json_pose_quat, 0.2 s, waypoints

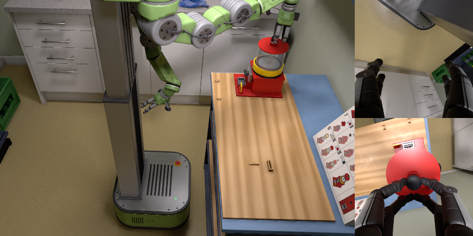R 591 169 1143, -3 3 -100, 18 98 2, 25, tips 18 -20 147, 18 20 146, -18 6 142, -18 -7 142. L -2 257 611, -44 24 -87, -80 -55 25, 126, tips 18 74 147, 18 -74 147, -18 -74 147, -18 74 147. Base. Camera 176 -1183 1939, -2 71 -70, 100 4 1
{"right": {"position": [0.591, 0.169, 1.143], "rotation": [0.014, -0.088, -0.996, -0.013], "gripper": 0.025, "thumb": [0.018, -0.020, 0.147], "index": [0.018, 0.020, 0.146], "middle": [-0.018, 0.006, 0.142], "ring": [-0.018, -0.007, 0.142]}, "left": {"position": [-0.002, 0.257, 0.611], "rotation": [0.004, 0.841, -0.476, -0.258], "gripper": 0.126, "thumb": [0.018, 0.074, 0.147], "index": [0.018, -0.074, 0.147], "middle": [-0.018, -0.074, 0.147], "ring": [-0.018, 0.074, 0.147]}, "base": [0.000, 0.000, 0.000]}

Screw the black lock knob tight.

{"right": {"position": [0.587, 0.160, 1.142], "rotation": [0.011, -0.335, -0.942, -0.015], "gripper": 0.010, "thumb": [0.018, -0.006, 0.141], "index": [0.018, 0.002, 0.140], "middle": [-0.018, 0.001, 0.140], "ring": [-0.018, -0.002, 0.140]}, "left": {"rotation": [0.003, 0.841, -0.476, -0.259]}}
